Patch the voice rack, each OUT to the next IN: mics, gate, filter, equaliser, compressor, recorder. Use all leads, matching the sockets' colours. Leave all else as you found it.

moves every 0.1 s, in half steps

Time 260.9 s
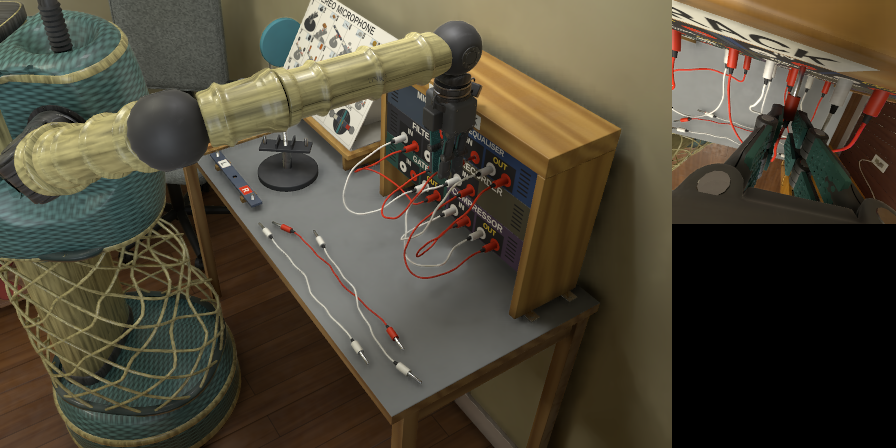C540 R542675508502600501551500414014e433621454

R512500508
R508498507
hold
hold
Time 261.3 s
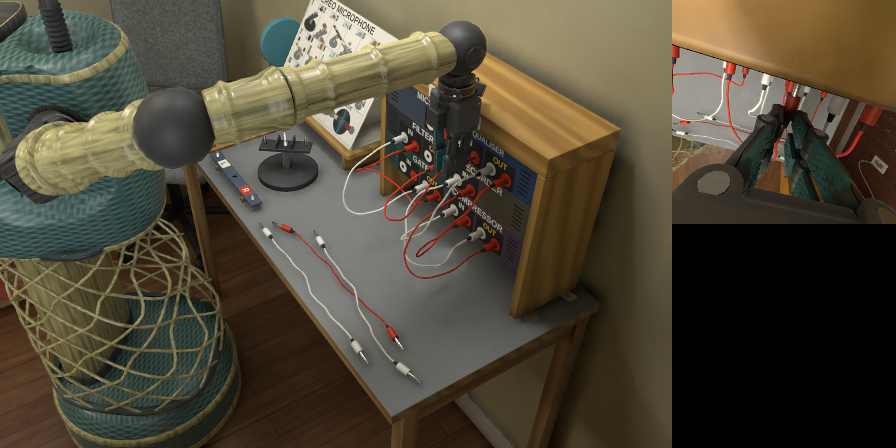C540 R544675509502600501551500414013e435621455

R503500503506498491500
R508502507512498481500
R512504508517500472500
R516504509518500470500e468522445
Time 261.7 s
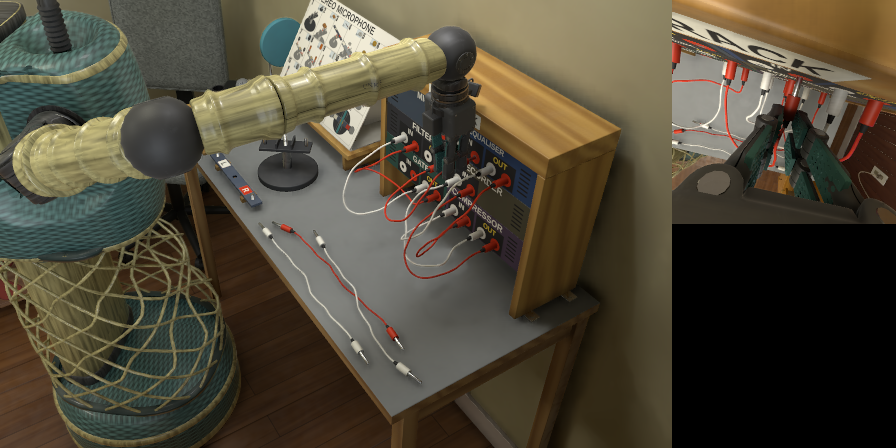C540 R544676509510599506552500414014e431622449

R524502515515500476500
R526502519509500486500
R524500517
R528500519
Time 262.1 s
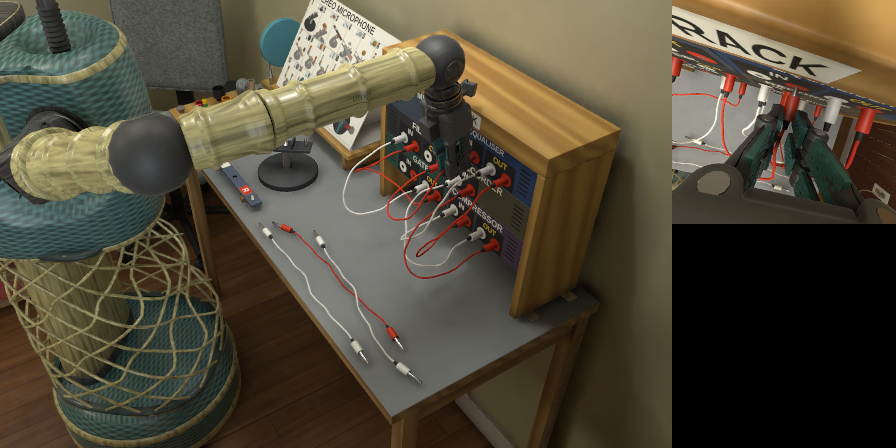C540 R546676510522597514552500414014e429625445

R528500519
R526500519
hold
R517502513
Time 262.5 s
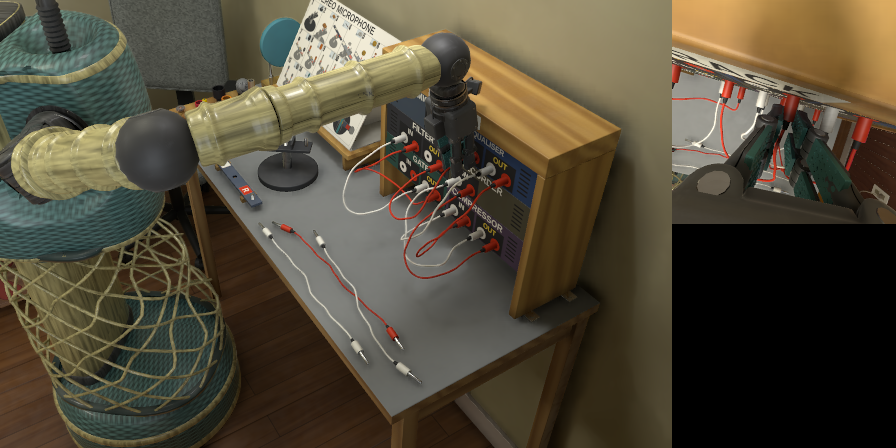C540 R548676511522597514552500414013e431625447

R512502510
R506502507
R505502505
R505500505
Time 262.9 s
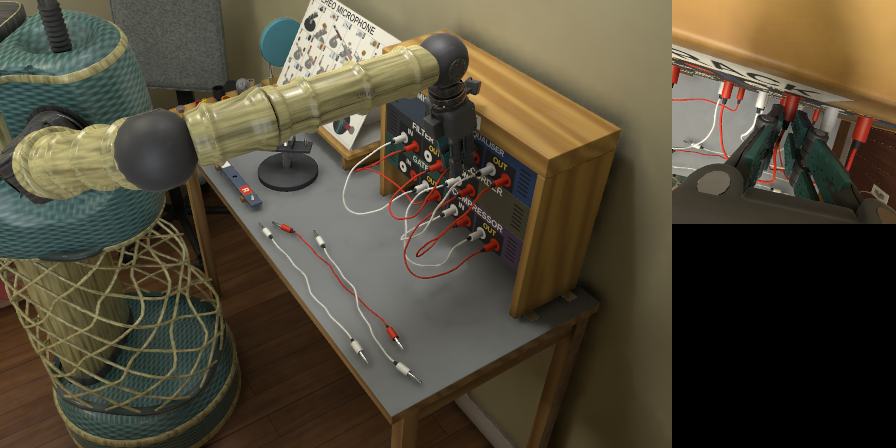C540 R548677512523596513551500414013e430624446

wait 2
R503500505502500498510
R500498502500500500508
R496492501
R489480496
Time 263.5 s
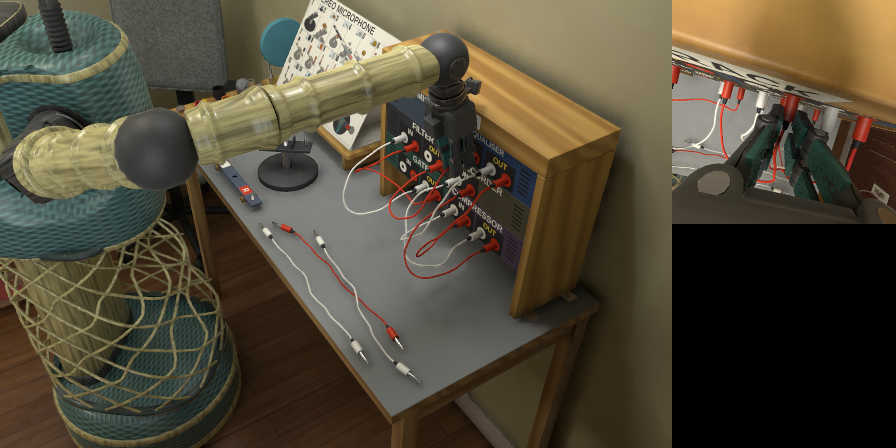C540 R548676512522597513551500414013e429624446

R470458484e471492478
R450450468502500498507e455490462
R439484441e439502441
R435522416500500500500e431520427
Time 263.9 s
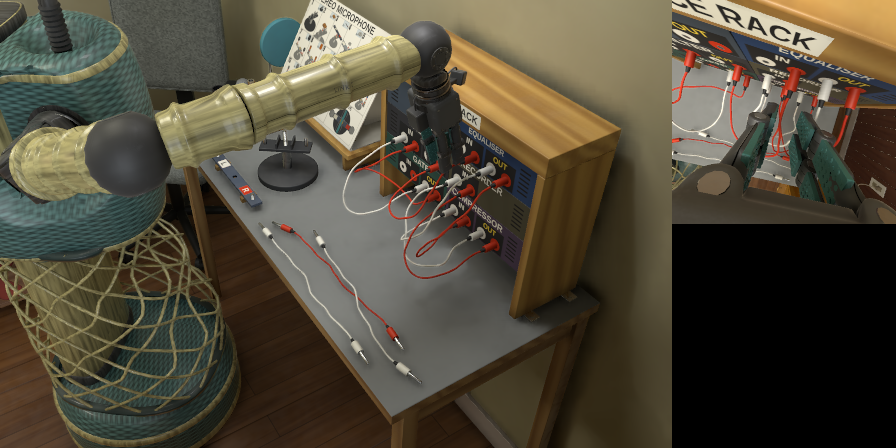C540 R540669506524596514551500414025e420622438

R440554402498508502500e433532426
R451566402499520504500e442532439
R459570411498542509500e454520457
R460570416497562513500e464508473
